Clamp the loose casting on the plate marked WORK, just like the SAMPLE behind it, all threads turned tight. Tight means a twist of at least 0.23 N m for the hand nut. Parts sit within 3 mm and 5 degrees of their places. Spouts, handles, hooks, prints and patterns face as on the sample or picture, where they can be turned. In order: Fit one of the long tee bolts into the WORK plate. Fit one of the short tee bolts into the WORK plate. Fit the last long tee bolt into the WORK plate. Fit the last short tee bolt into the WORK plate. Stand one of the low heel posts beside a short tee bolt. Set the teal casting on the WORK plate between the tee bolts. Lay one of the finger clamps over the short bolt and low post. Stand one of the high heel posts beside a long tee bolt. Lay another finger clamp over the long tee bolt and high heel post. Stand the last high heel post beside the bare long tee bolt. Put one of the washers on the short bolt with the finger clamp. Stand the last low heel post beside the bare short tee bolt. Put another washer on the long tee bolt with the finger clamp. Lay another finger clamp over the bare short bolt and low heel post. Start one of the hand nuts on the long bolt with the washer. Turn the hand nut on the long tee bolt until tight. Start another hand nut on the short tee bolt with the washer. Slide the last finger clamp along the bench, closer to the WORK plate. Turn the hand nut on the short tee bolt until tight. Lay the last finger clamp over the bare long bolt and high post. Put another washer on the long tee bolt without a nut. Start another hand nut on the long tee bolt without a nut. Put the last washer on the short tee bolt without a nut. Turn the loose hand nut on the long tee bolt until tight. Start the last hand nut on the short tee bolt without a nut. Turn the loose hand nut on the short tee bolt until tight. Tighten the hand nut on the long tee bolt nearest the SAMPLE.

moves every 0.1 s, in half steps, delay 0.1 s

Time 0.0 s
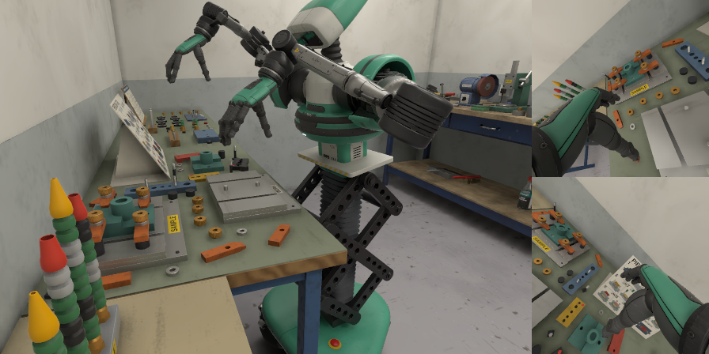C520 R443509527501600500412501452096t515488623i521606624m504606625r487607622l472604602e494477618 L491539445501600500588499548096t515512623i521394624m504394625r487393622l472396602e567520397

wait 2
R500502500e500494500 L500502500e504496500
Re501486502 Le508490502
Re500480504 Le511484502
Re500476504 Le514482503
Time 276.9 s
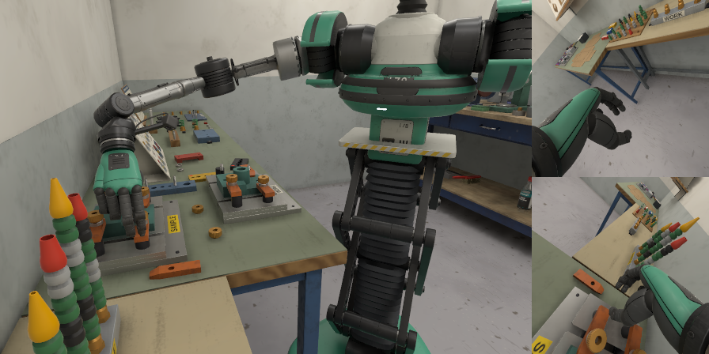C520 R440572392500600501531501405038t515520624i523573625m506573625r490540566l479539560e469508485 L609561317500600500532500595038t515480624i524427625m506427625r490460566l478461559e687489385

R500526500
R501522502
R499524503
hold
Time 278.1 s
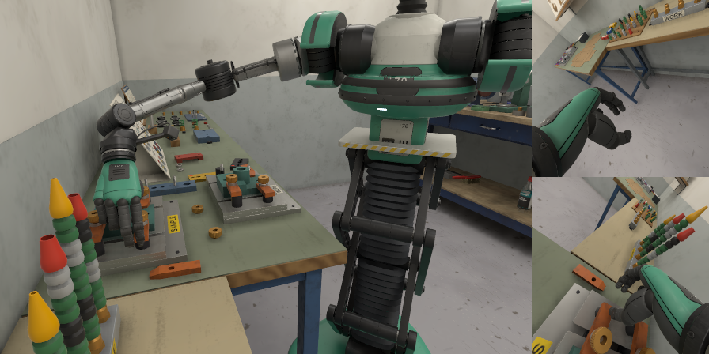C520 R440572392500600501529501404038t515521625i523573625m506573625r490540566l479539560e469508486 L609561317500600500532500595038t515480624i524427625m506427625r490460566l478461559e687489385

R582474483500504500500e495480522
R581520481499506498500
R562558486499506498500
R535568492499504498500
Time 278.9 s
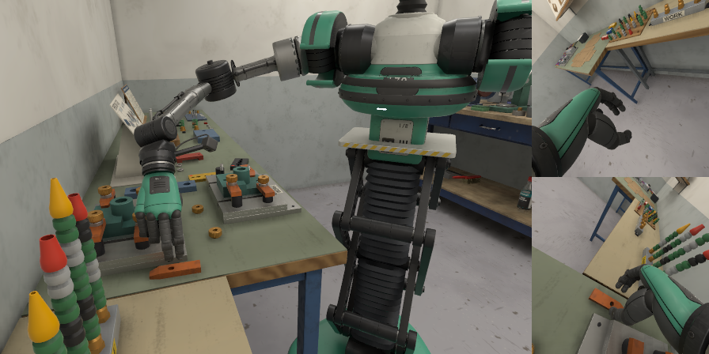C520 R458580388501600500524500403038t515521625i523573625m506573625r490540566l479539560e469509488 L609561317500600500532500595038t515480624i524427625m506427625r490460566l478461559e687489385

hold
hold
R500500500
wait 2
R500502500
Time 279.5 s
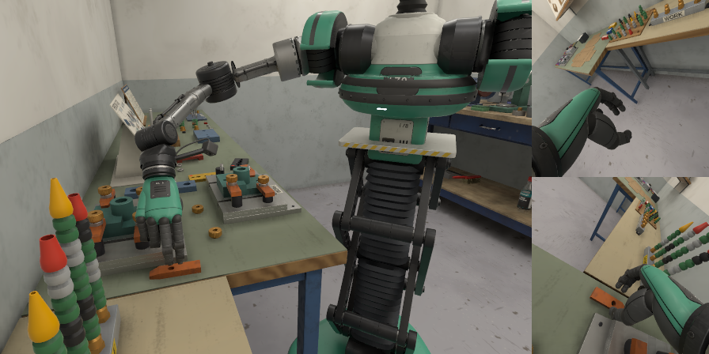C520 R458581388500600500524500403038t515521625i523573625m506573625r490540566l479539560e469510488 L609561317500600500532500595038t515480624i524427625m506427625r490460566l478461559e687489385

R501508497
R501522497
R500532500
R499532503
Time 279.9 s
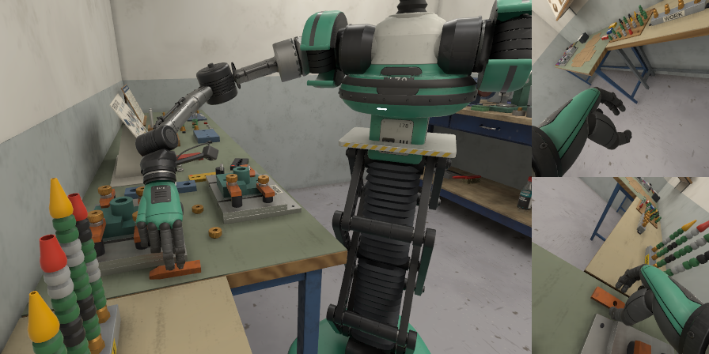C520 R458585387501600500524500403038t515521625i523573625m506573625r490540566l479539560e470511487 L609561317500600500532500595038t515480624i524427625m506427625r490460566l478461559e687489385

R500524500t500504499i500498500m500498500
R500518500t500506499i500496500m500495500
R500512500
R500506500t500503500i500496500m500495500
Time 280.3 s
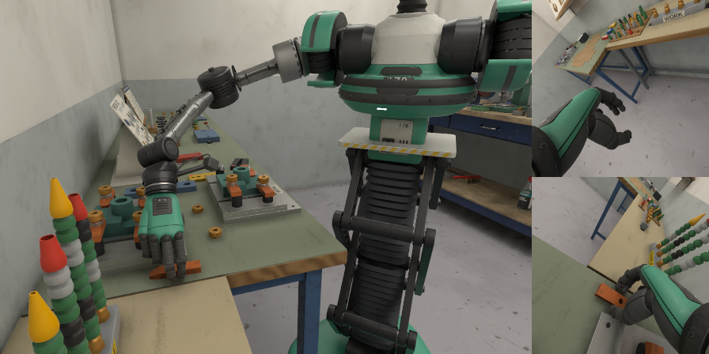C520 R458590387501600500524500403029t515525624i523570625m506569625r490540566l479539560e470513486 L609561317500600500532500595038t515480624i524427625m506427625r490460566l478461559e687489385

Rt500499500i501500500m501500500
Rt500505499i500498499m500498499r500500499l500500499
Rt501512497i500495499m500495498r500500497l501500497
Rt501517495i499492498m499492497
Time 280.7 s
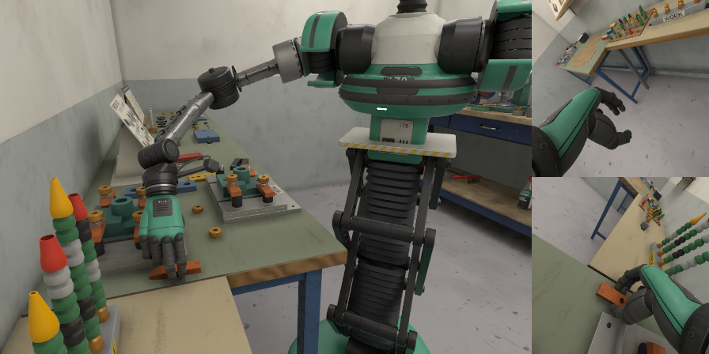C520 R458590387500600500524500403023t515528623i524567624m506567624r490540565l479539559e470513486 L609561317500600500532500595038t515480624i524427625m506427625r490460566l478461559e687489385

Rt501515496i499493499r500500497l501501497
Rm500492497r500500497l501500497
Rl500500498
Rt501515496i499493498m500492498r500500497l500500498
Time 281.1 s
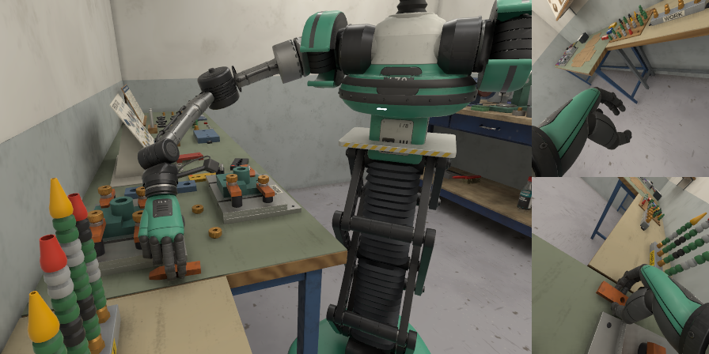C520 R458590387500600500524500403021t515530623i523566625m506566624r490540561l479539555e470513486 L609561317500600500532500595038t515480624i524427625m506427625r490460566l478461559e687489385

Ri499492498l500500498
Rr500501497l500501498
hold
R500492500
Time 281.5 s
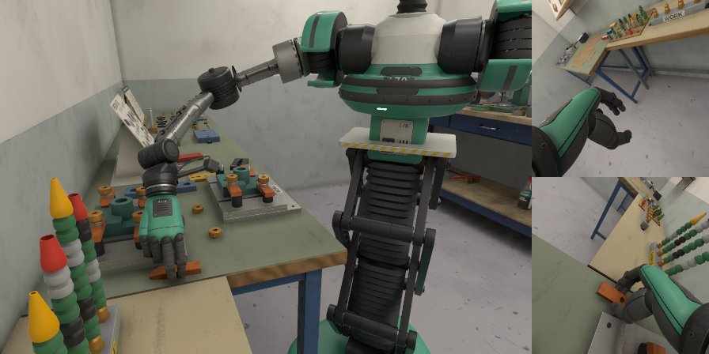C520 R458590387500600500524500403021t515529624i523566625m506565625r490540558l479540553e470513486 L609561317500600500532500595038t515480624i524427625m506427625r490460566l478461559e687489385

R500478500r500501499l500501498
R500458500
R500438500e490470511
R503430501500494500500m500492497r499501499
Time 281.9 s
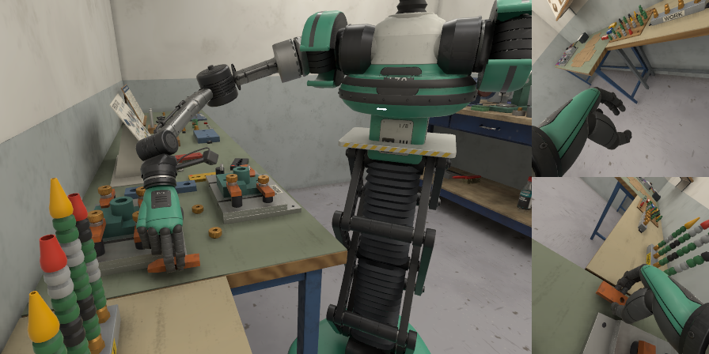C520 R458582387500600500524500403021t515530624i523566625m506566625r490541557l478541551e469510488 L609561317500600500532500595038t515480624i524427625m506427625r490460566l478461559e687489385

R504432500500482500500
R511444498500470500500
R515450497499466498500
R521458499502464499500
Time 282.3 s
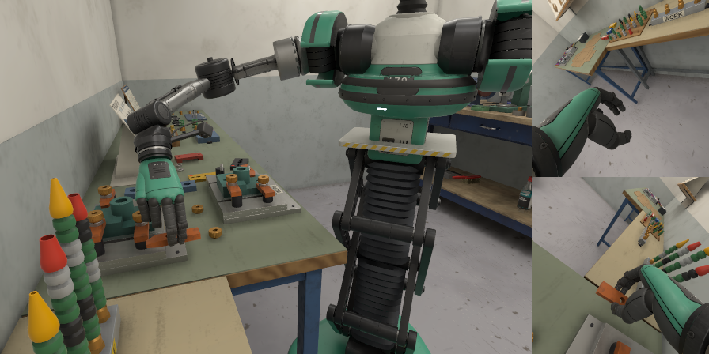C520 R460569387500600500542500409021t515529624i523566625m507566625r490542556l478541551e468507487 L609561317500600500532500595038t515480624i524427625m506427625r490460566l478461559e687489385

R526460495502462499500
R533468495500464500500
R539474494500464500500
R542480495500464500500
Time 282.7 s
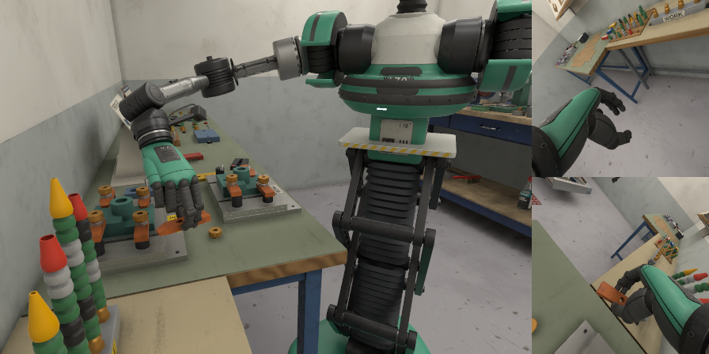C520 R467562386500600500565500424021t515529624i523566625m507566625r490542556l478541551e469506482 L609561317500600500532500595038t515480624i524427625m506427625r490460566l478461559e687489385

R544486495500464500500
R546492494502464499500
R546496494502464499500e506498465
R546498494500464500500
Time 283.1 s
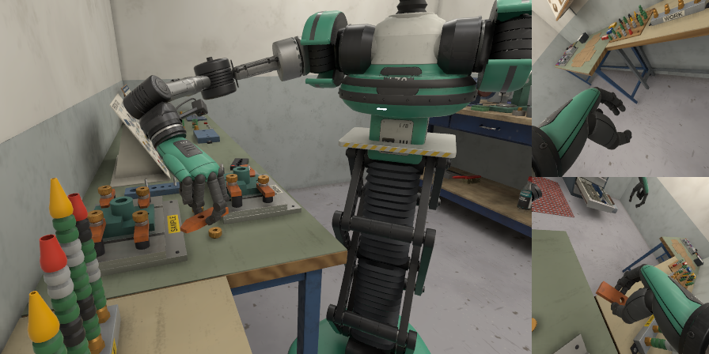C520 R477561385501600501583500445021t515529624i523566625m507566625r490542556l478541551e470507476 L609561317500600500532500595038t515480624i524427625m506427625r490460566l478461559e687489385

R546496494500464500500
R546496494500464500500
R546498494500464500500
R546498494500464500500
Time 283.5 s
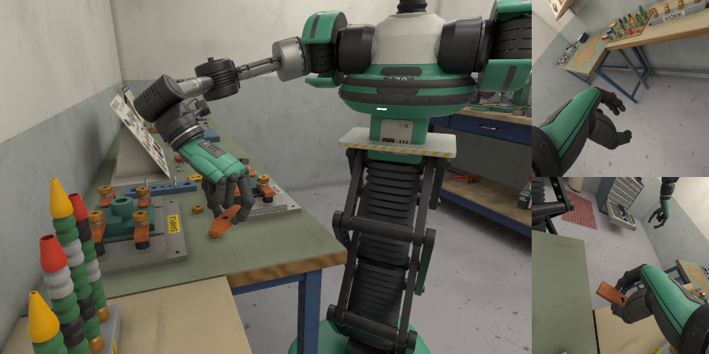C520 R487561383501600500595500470021t515529624i523566625m507566625r490542556l478541551e472508469 L609561317500600500532500595038t515480624i524427625m506427625r490460566l478461559e687489385

R546498494500464500500
R546498494502464499500
R547498496502464499500
R547498496500464500500
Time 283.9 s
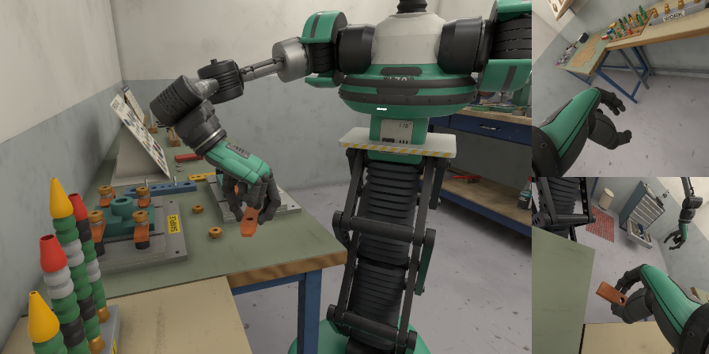C520 R497560382501600501600499497021t515529624i523566625m507566625r490542556l478541551e476509461 L609561317500600500532500595038t515480624i524427625m506427625r490460566l478461559e687489385

R546498494500464500500e518494462
R546498494500464500500
R546496494500464500500
R546498494501464502500
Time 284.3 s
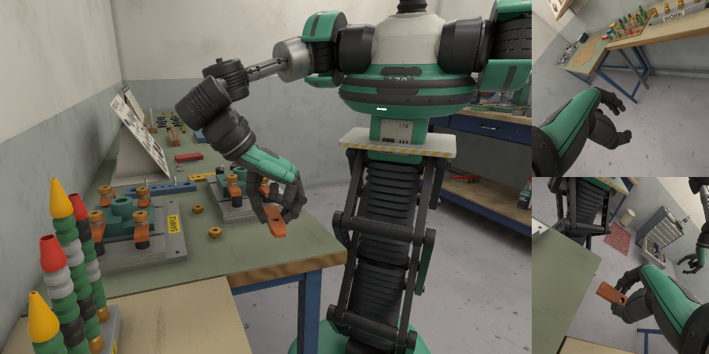C520 R507560381501600501597499524021t515529624i523566625m507566625r490542556l478541551e480508452 L609561317500600500532500595038t515480624i524427625m506427625r490460566l478461559e687489385

R546498494501464502500
R546498494500464500500
R546498494500464500500
R546498494500464500500
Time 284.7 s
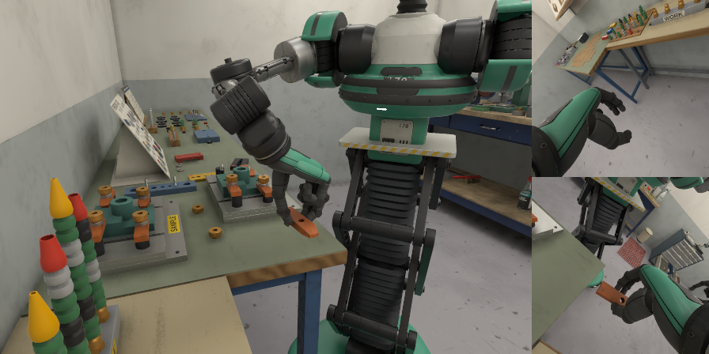C520 R517560379500600501587499550021t515529624i523566625m507566625r490542556l478541551e487508444 L609561317500600500532500595038t515480624i524427625m506427625r490460566l478461559e687489385

R546496494500464500500
R542496495500468500500
R534498497500474500500e524490475
R522498498500484500500
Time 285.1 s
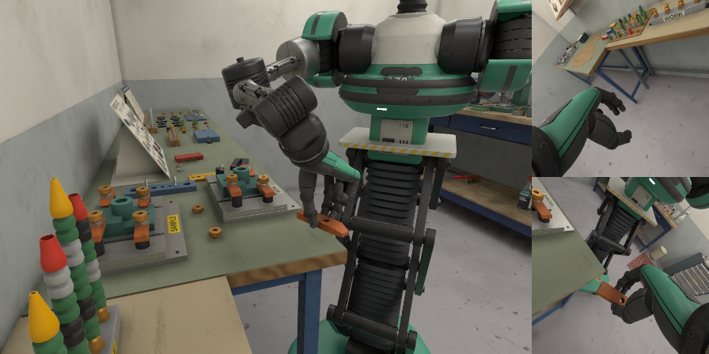C520 R525560378500600501574499568021t515529624i523566625m507566625r490542556l478541551e492508439 L609561317500600500532500595038t515480624i524427625m506427625r490460566l478461559e687489385

R516498499500492500500
R510498501
R506498501
R502498499
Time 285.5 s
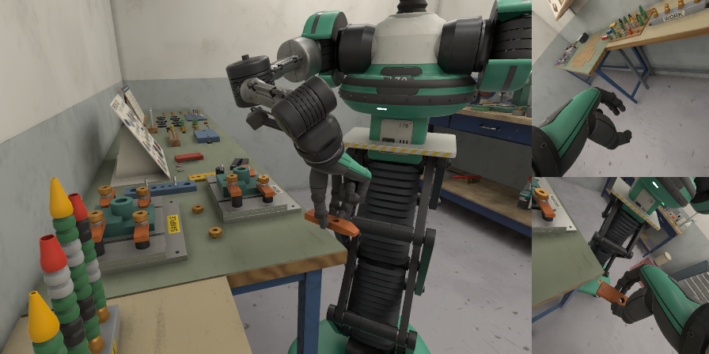C520 R528560378500600501570499572021t515529624i523566625m507566625r490542556l478541551e495507436 L609561317500600500532500595038t515480624i524427625m506427625r490460566l478461559e687489385

R502498499
hold
hold
B499499499
Rt500515496i500493498m499491497r500501499 B495494494
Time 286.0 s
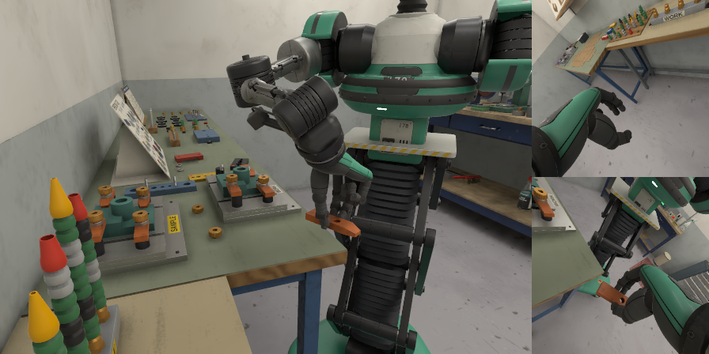C520 R529560378500600501570499572021t515529624i523566625m507566625r490542556l478541551e495507436 L609561317500600500532500595038t515480624i524427625m506427625r490460566l478461559e687489385

B488486483
B481477472
B475471465
B473468462
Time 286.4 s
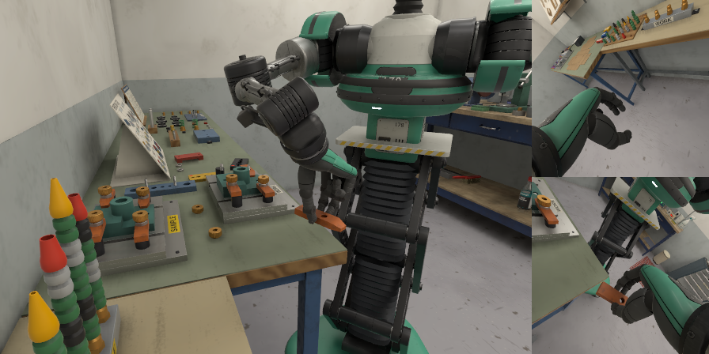C520 R520560389500600502574499567021t515529624i524565625m506565625r490543556l478541551e489507454 L597562324500600501538499593038t515480624i524427625m506427625r490460566l478461559e676489389

B474470464
B479475471
B487484481
B495493491
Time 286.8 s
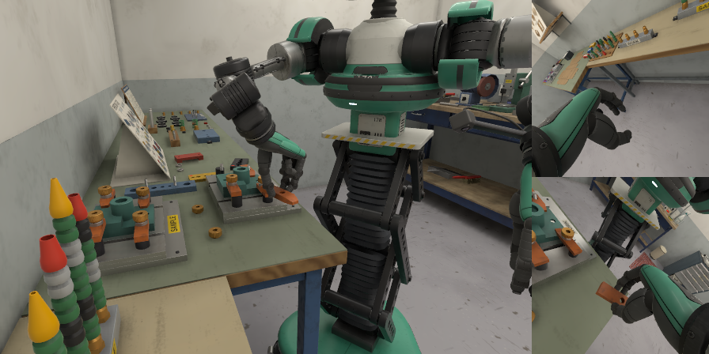C520 R506560414501600500580499560021t515529624i524565625m506565625r490543556l478541551e483507477 L577560341500600500547500588038t515480624i524427625m506427625r490460566l478461559e663489395

B496494491
B491485481
B484474470
B479467462
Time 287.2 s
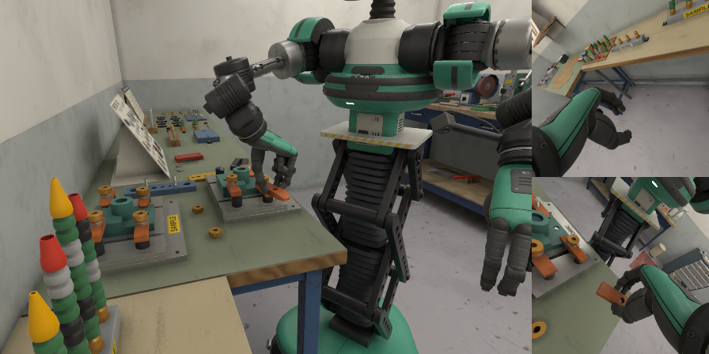C520 R502561420500600502583499556021t515529624i524565625m506565625r490543556l478541551e480507489 L569563344500600501551499586038t515480624i524427625m506427625r490460566l478461559e656489398

B477464460
B479467462
B484474470
B490485481
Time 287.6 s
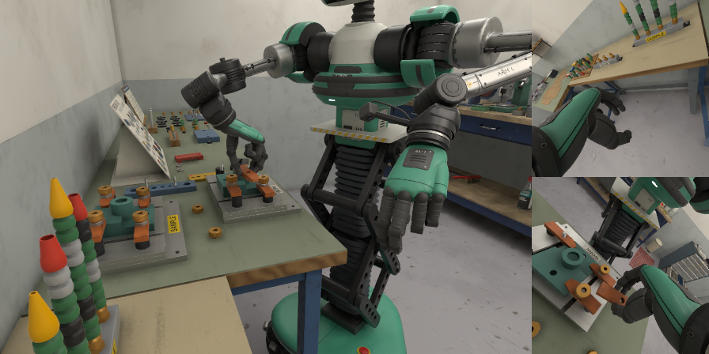C520 R487560450501600500589499546021t515529624i524565625m506565625r490543556l478541551e474507517 L545560367500600499560500580038t515480624i524427625m506427625r490460566l478461559e639489406

B496494492
B497492491
B494481482
B489470471
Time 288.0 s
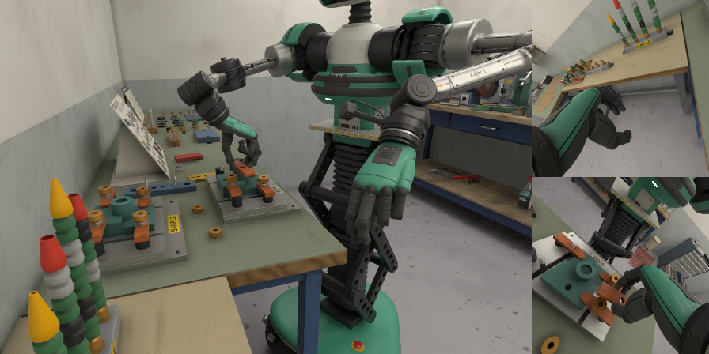C520 R485560455500600501590499543021t515529624i524565625m506565625r490543556l478541551e473507526 L539562370500600501563500577038t515480624i524427625m506427625r490460566l478461559e633489409

B486463465
B484460462
B485463465
B488471471
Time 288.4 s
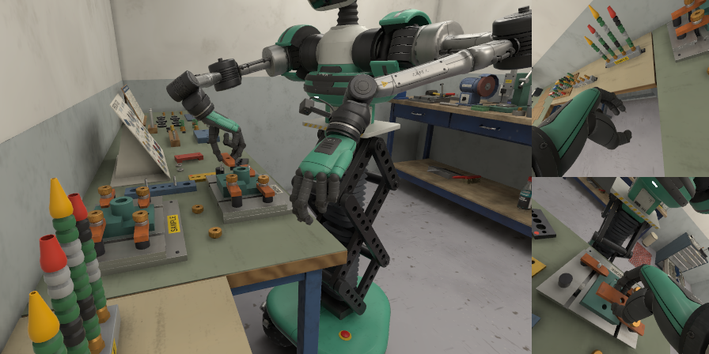C520 R472560484501600500595499533021t515529624i524565625m506565625r490543556l478541551e468507554 L517560394500600500571500570038t515480624i524427625m506427625r490460566l478461559e615489420

B493482481
hold
hold
hold
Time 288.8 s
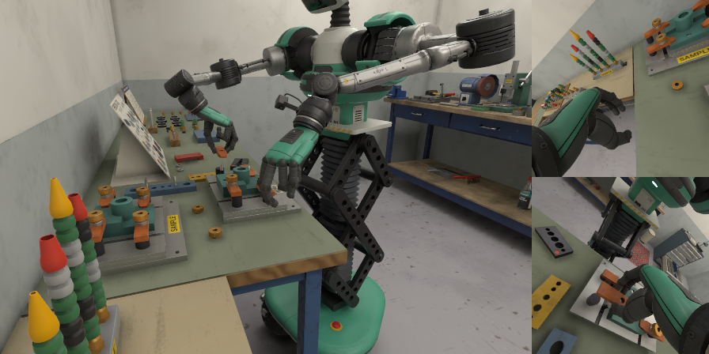C520 R468560495501600500596499528021t515529624i524565625m506565625r490543556l478541551e468507562 L509561403500600500574500567038t515480624i524427625m506427625r490460566l478461559e610489423

hold
Rt502516495m500491496
hold
hold
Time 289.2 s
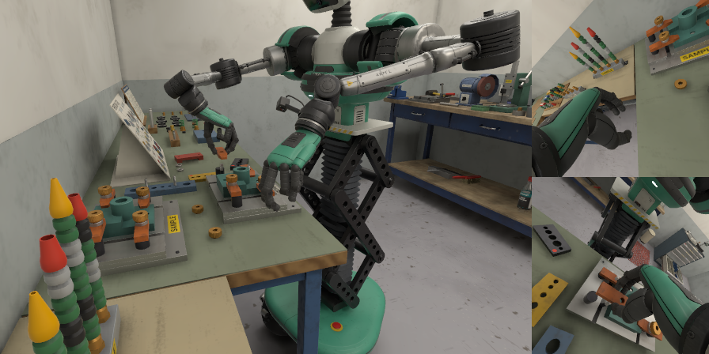C520 R469560494501600501596499528021t515529624i524565625m506565625r490543556l478541551e468507561 L509561402500600500574500567038t515480624i524427625m506427625r490460566l478461559e610489423

hold
hold
hold
R498508504497498502500
